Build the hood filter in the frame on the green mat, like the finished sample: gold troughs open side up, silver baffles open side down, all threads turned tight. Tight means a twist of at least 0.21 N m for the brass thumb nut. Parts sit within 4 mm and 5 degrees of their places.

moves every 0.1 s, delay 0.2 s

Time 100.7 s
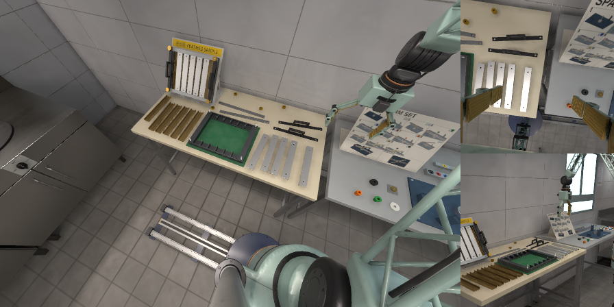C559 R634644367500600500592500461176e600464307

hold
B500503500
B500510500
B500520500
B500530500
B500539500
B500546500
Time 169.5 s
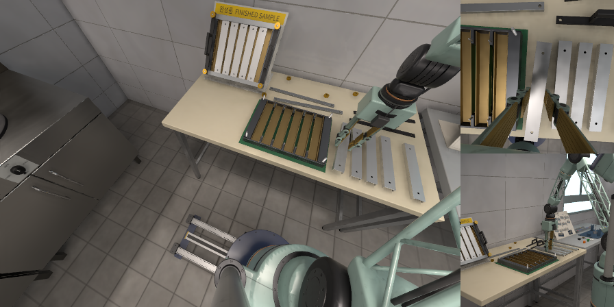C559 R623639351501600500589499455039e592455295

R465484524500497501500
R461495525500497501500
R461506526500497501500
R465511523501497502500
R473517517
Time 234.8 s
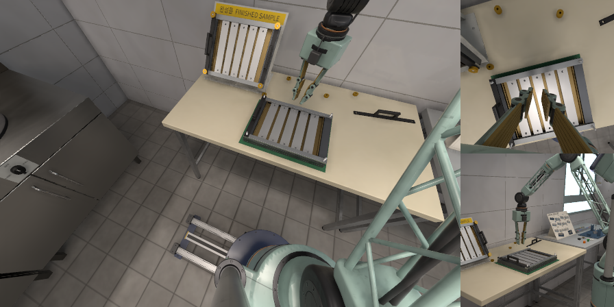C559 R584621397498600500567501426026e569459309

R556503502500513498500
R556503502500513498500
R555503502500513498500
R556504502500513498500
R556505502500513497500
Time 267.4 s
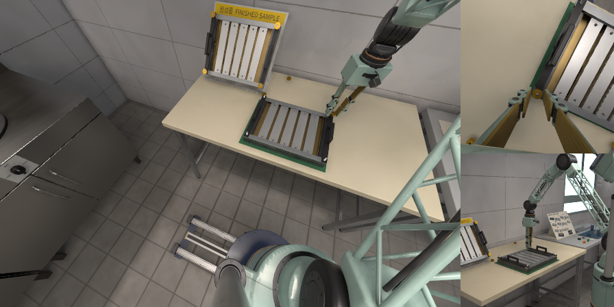C559 R625639393499600500400499504035e593469318

R500499500500461500500
R500500500500460500500
R500500500500460500500
R500500500500460500500
R500500500500460500500
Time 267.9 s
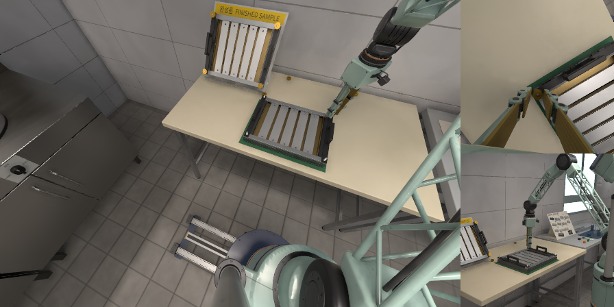C559 R625639393500600500420500441035e593469318

R500500500500460500500
R500500500500460500500
R500500500500460500500
R500500500500460500500
R500500500500460500500
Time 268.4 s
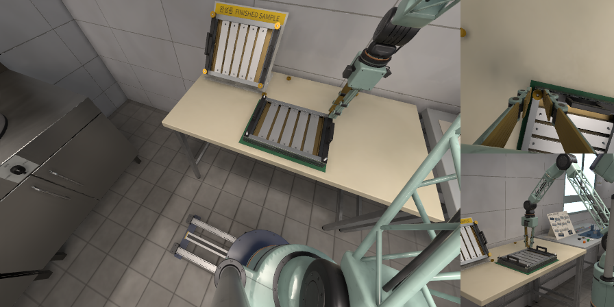C559 R625639393500600500483500401035e593469318

R500500500500460500500
R500500500500460500500
R500500500500460500500
R500500500500460500500
R500500500500460500500
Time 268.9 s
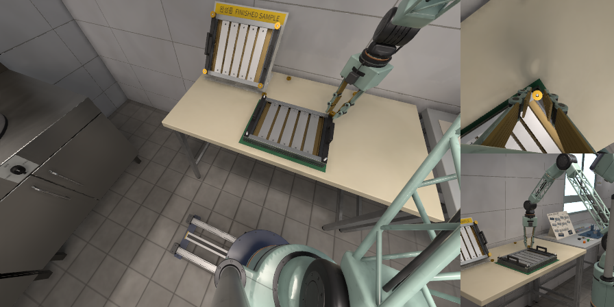C559 R625639393500600500556500417035e593469318

R500500500500460500500
R500500500500460500500
R500500500500460499500
R500500500500460499500
R500500500500460500500
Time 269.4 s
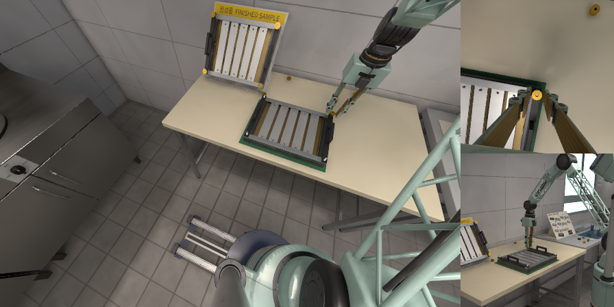C559 R625639393500600500598500479035e593469318

R500500500500460500500
R500500500500460500500
R500500500500460500500
R500500500500460500500
R500500500500460500500
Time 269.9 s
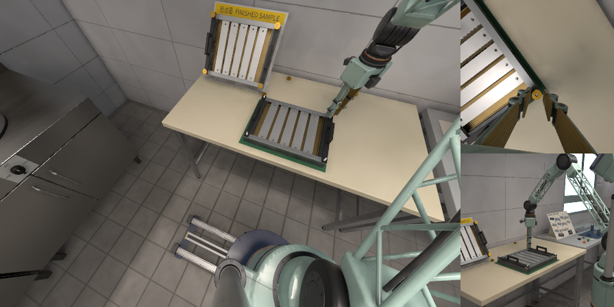C559 R625639393500600500585500553035e593469318

R500500500500461500500
R500500500500461500500
R500500500500460500500
R500500500500460500500
R500500500500460500500
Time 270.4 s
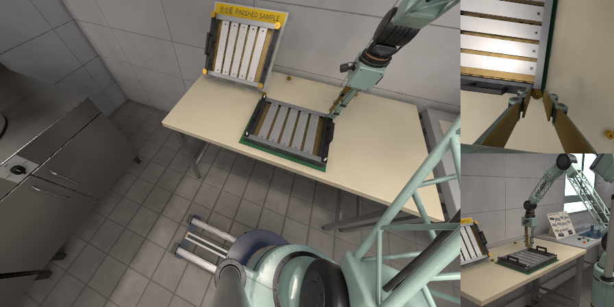C559 R625639393500600500525500597035e593469318

R500500500500460500500
R500500500500460500500
R500500500500461500500
R500500500500472500500
R500500500500488500500
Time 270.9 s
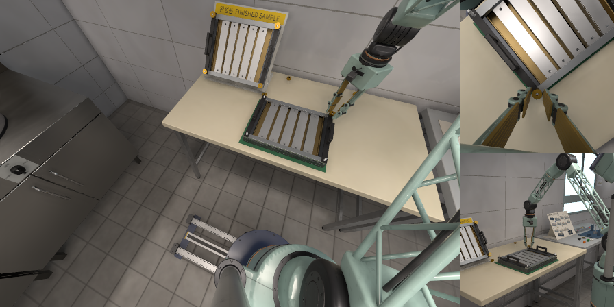C559 R625639393500600500452500587035e593469318

hold
R500500500500501500482
hold
hold
hold
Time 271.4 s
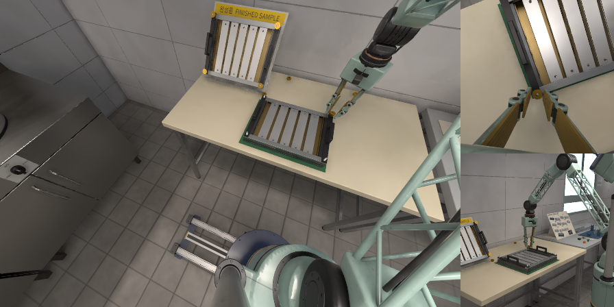C559 R625639393500600500437500578031e593469318

hold
R500500500500512500500
R500500500500528500500
R500500500500538500500
R500500500500540500500
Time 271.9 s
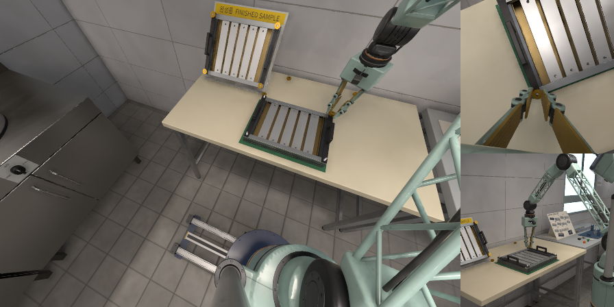C559 R625639393500600500448500585025e593469318

R500500500500539500500
R500500501500539500500
R500500501500540500500
R500500501500540500500
R500500501500539500500
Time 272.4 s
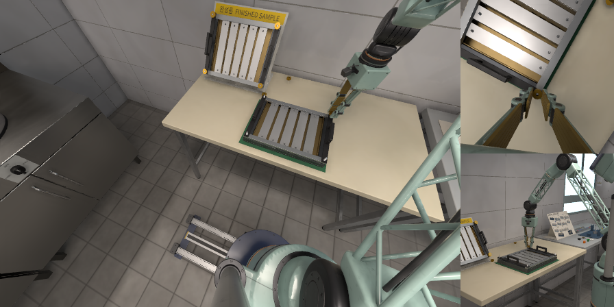C559 R625640393500600500520500598025e593469318

R500500501500539500500
R500500502500540500500
R500500502500540500500
R500499502500540500500
R501499502500539500500
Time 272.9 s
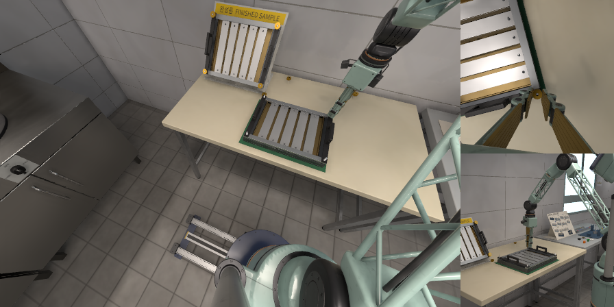C559 R625640393500600500582500558025e593469318

R501499502500539500500
R501499502500540500500
R501499502500540500500
R501499502501540499500
R501499502501539499500
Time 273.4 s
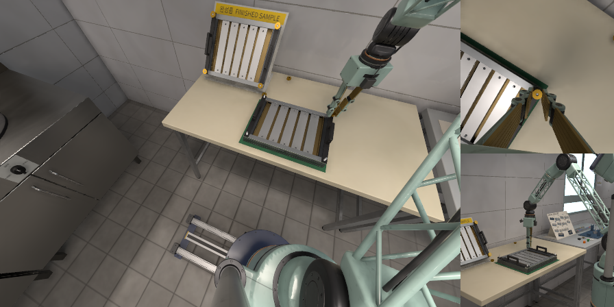C559 R625640393500600499599500486025e593470318

R501499502500539500500
R502499502500540500500
R502499502501540499500
R502499501501541499500
R502499501501541499500
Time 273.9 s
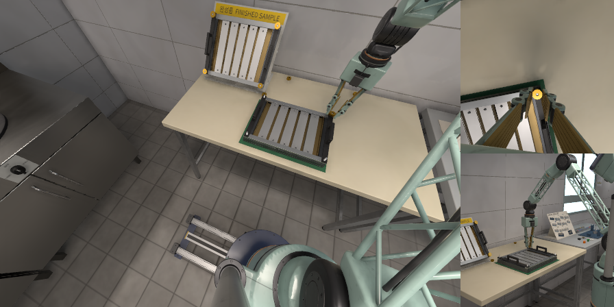C559 R625640393499600499563500422025e593470318

R502499501500541500500
R502499501500541500500
R502499501500542499500
R502499501500541499500
R502499500500541499500
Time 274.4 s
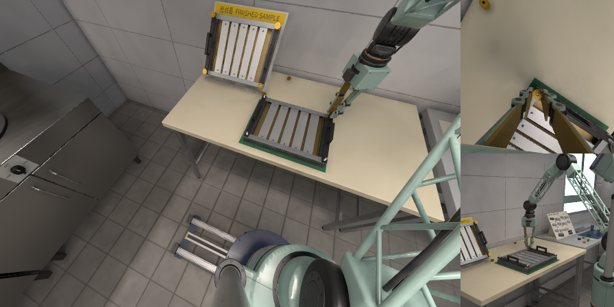C559 R625640393499600500489499401025e593470318

R502499500500541499500
R502499500500541499500
R502499500500541500500
R502499500500540500500
R502499500500540499500
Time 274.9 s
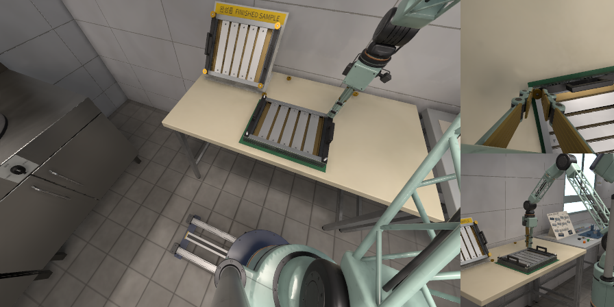C559 R625640393499600500422499437025e593470318

R501499500500540499500
R501499500500539500500
R501499500500527500500
R501499500500511500500
hold
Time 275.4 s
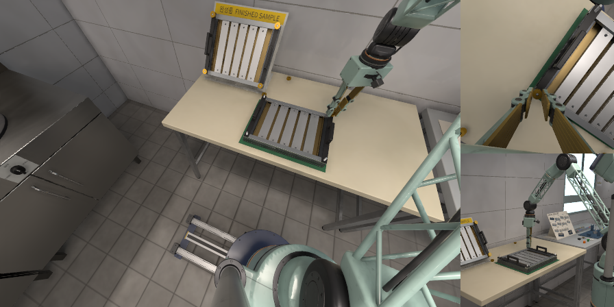C559 R625640393499600500400499506025e593470318

hold
R501499500500500500510
R501499500500500500509
hold
hold
hold
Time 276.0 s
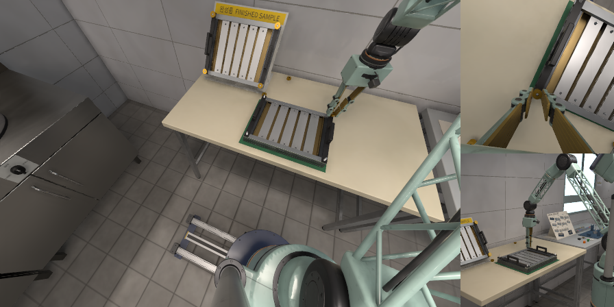C559 R625640393499600500401499511031e593469318

hold
R500500499500495500500
R500500500500480500500
R500500500500466500500
R500500500500460500500
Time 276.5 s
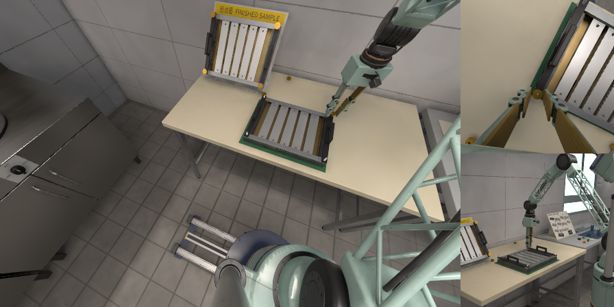C559 R625639393499600500400499497035e593469318

R500500500500460500500
R500500500500460500500
R500500500500460500500
R500500500500459500500
R500500500500459500500
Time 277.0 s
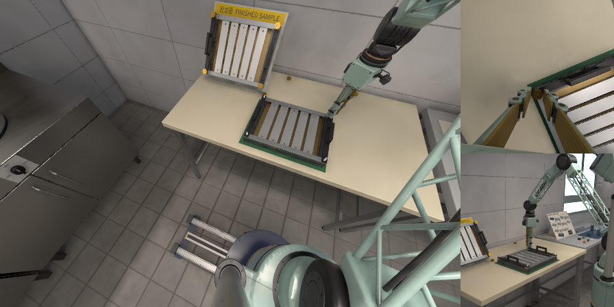C559 R625639393499600500429499429034e593470318

R500500500500459500500
R500500500500459500500
R500500500500459500500
R500500500500459500500
R499500500500459500500
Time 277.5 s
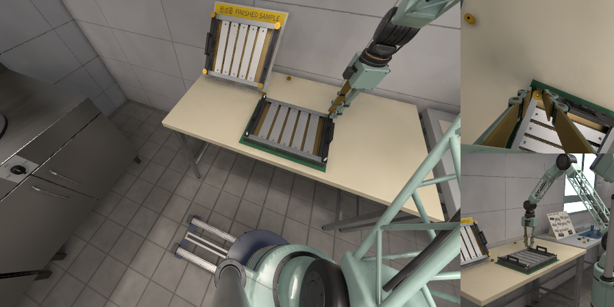C559 R625639393500600500500500400034e593470318

R499500500500459500500
R500500500500459500500
R501500500500459500500
R500500500500460500500
R500500500500461500500
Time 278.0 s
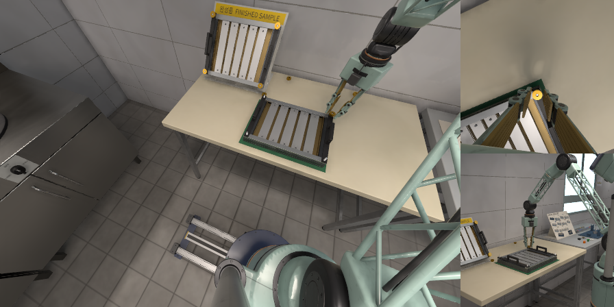C559 R625639393500600500571500429034e593470318

R500500500500461500500
R500500500500460500500
R500500500500460500500
R500500500500461500500
R500500500500461500500
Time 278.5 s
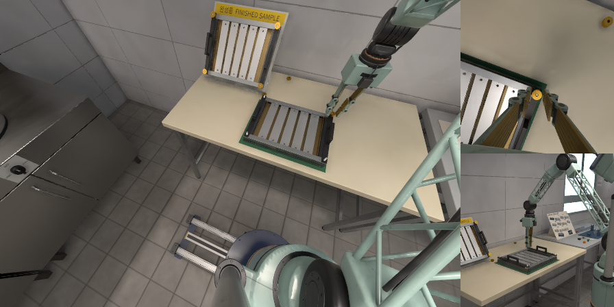C559 R625639393500600500600500497034e593469318

R500500500500460500500
R500500500500460500500
R500500500500461500500
R500500500500461500500
R500500500500460500500
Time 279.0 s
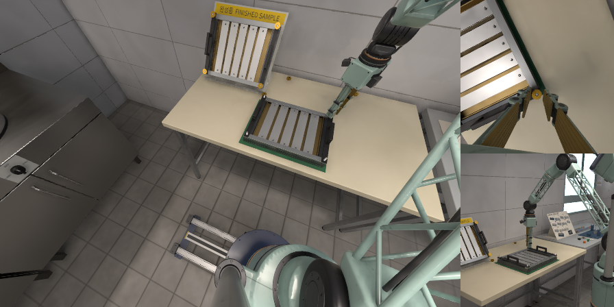C559 R625639393500600500575500566034e593469318

R500500500500460500500
R500500500500461500500
R500500500500461500500
R500500500500461500500
R500500500500460500500
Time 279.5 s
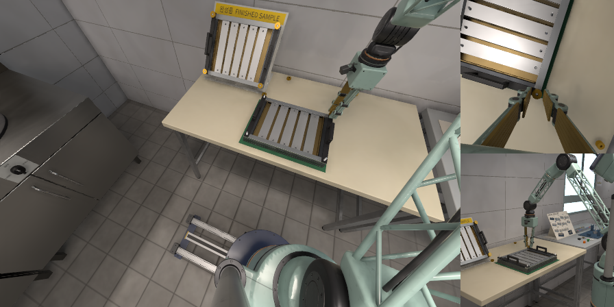C559 R625639393500600500509500600034e593469318

R500500500500460500500
R500500500500461500500
R500500500500466500500
R500500500500481501500
R500500500500494501500
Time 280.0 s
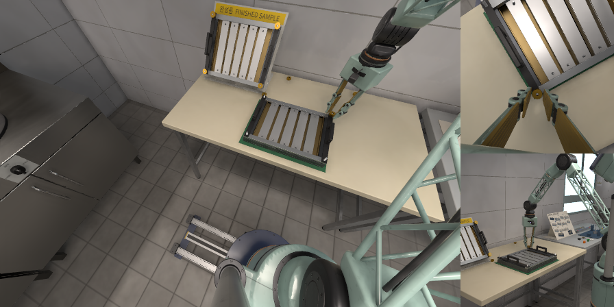C559 R625639393500600500441500581034e593469318

hold
R500500500500501500482
hold
hold
hold
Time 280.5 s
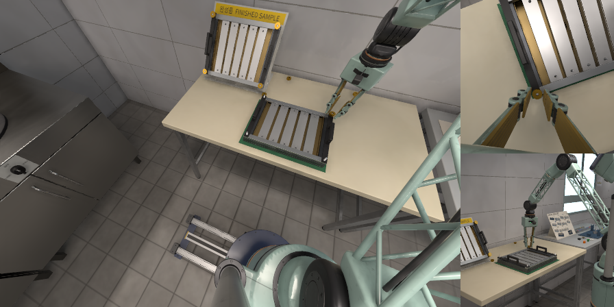C559 R625639393500600500437500578028e593469318

hold
hold
R500500500500505500500
R500500500500520500500
R500500500500533500500
R500500500500539500500
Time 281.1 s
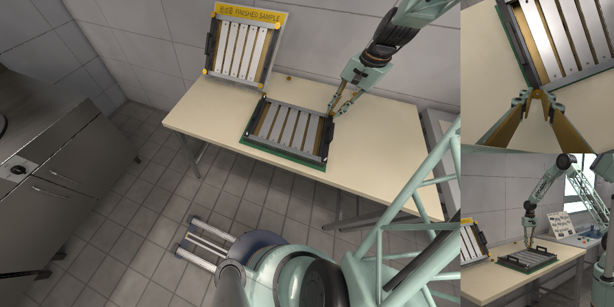C559 R625639393500600500448500585025e593469318

R500500500500540500500
R500500500500540500500
R500500501500540500500
R500500501500539500500
R500500501500539500500
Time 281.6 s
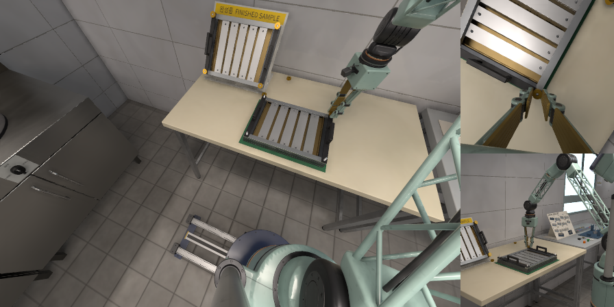C559 R625640393500600500520500598025e593469318

R500500501500540500500
R500500501500540500500
R500499501500539500500
R500499502500539500500
R500499502500540500500
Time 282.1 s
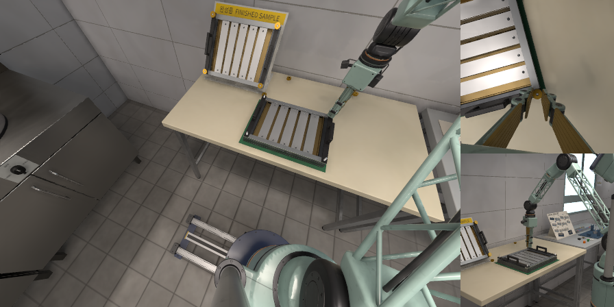C559 R625640393500600500582500558025e593469318

R501499502500540500500
R501499502500540500500
R501499502500539500500
R501499502501539500500
R501499502501540500500
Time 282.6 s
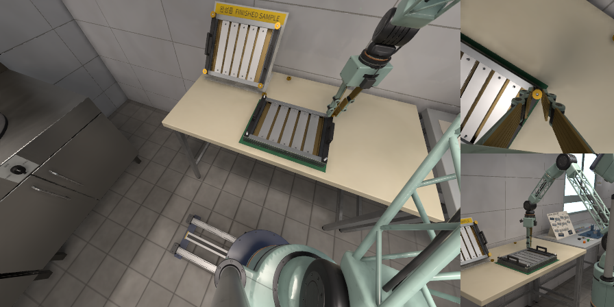C559 R625640393500600499599500486025e593470318

R501499502501540500500
R501499502500540500500
R502499502500540500500
R502499501501540499500
R502499501501541499500
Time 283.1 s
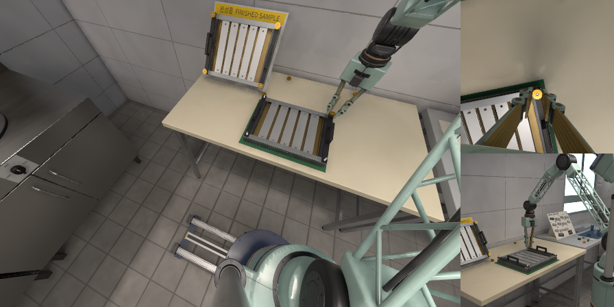C559 R625640393499600499562500422025e593470318

R502499501500541499500
R502499501500541500500
R502499501500541499500
R502499501500542499500
R502499500500542499500
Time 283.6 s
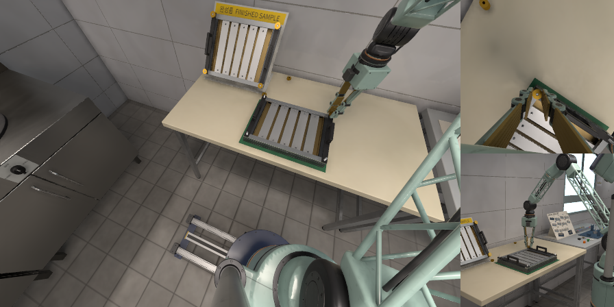C559 R625640393499600499489499401025e593470318

R502499500500541500500
R502499500500541500500
R502499500500541499500
R502499500500540499500
R501499500500539499500
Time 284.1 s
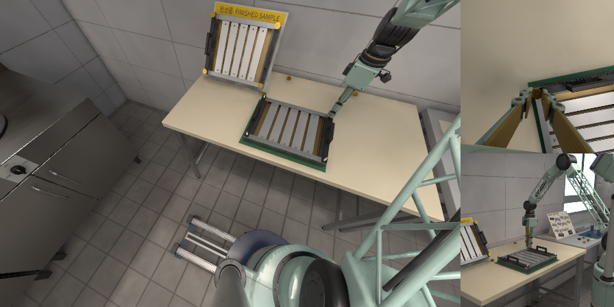C559 R625640393499600500422499437025e593470318

R501499500500540500500
R501499500500540500500
R501499500500534499500
R501499500500519500500
R501499500500506500500
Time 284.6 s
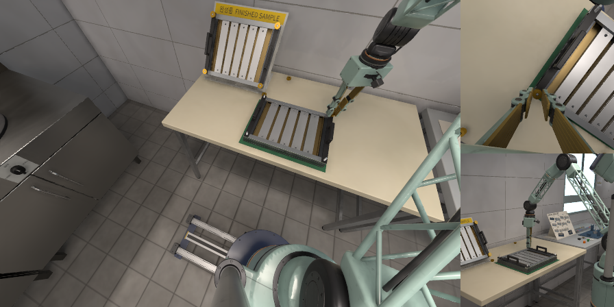C559 R625640393499600500400499505025e593470318

hold
hold
R501499500500500500510
R501499500500500500509
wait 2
R500500500500497500500
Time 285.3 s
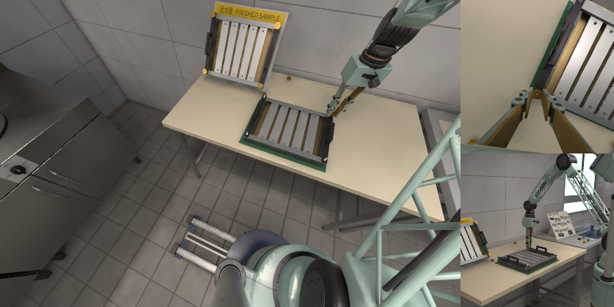C559 R625640393499600500401499511032e593469318

R499501500500490500500
R499502499500481500500
R500502500500471500500
R500501500500463500500
R500500500500460500500
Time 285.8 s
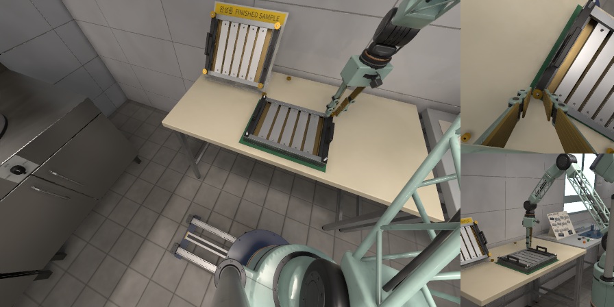C559 R625640393499600500400499490035e593470318

R500500500500460500500
R500500500500461500500
R500500500500461500500
R500500500500460500500
R500500500500460500500
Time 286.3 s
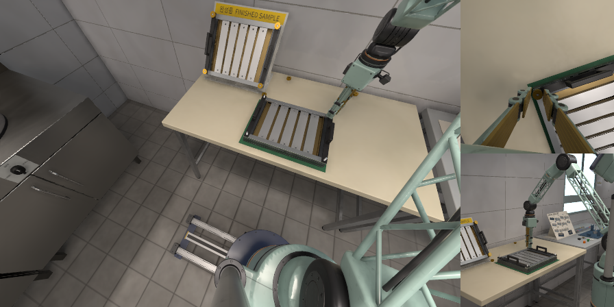C559 R625640393500600500434499425035e593470318

R500500500500460500500
R500500500500461500500
R500500500500461500500
R500500500500460500500
R500500500500460500500
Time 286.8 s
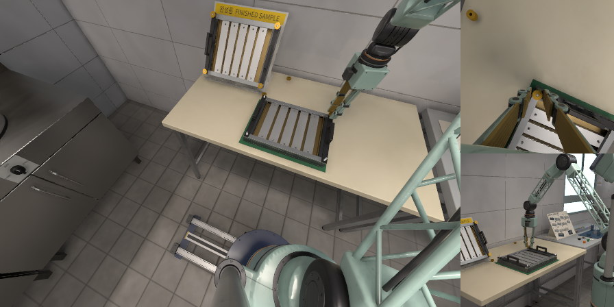C559 R625640393500600500503500400034e593470319

R500500500500460500500
R500500500500461500500
R500500500500461500500
R500500500500460500500
R500500500500460500500
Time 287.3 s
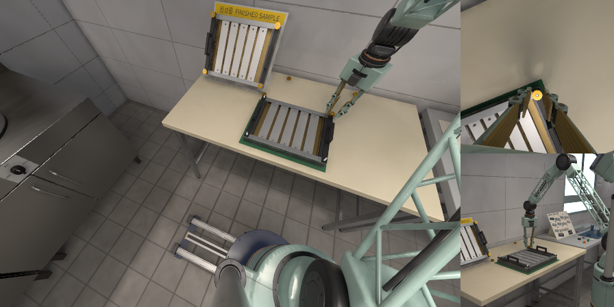C559 R625640393500600500571500430034e593470319

R500500500500461500500
R500500500500461500500
R500500500500460500500
R500500500500460500500
R500500500500460500500
